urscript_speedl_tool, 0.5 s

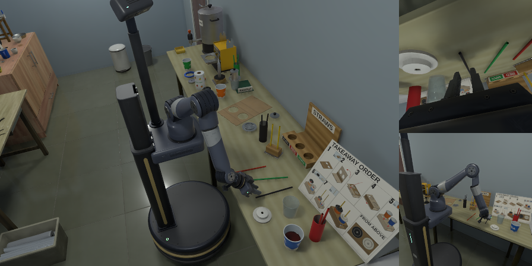R 161 1098 872, 66 73 17, -25 -1 97, 24. Base. Camera 1938, -7 63 77, 99 11 0

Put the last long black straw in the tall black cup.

speedl(in_tool([0.031, 0.000, 0.052, 0.00, 0.00, 0.00]), a=5)
rq_move(200)
set_base([0.000, 0.000, 0.000])
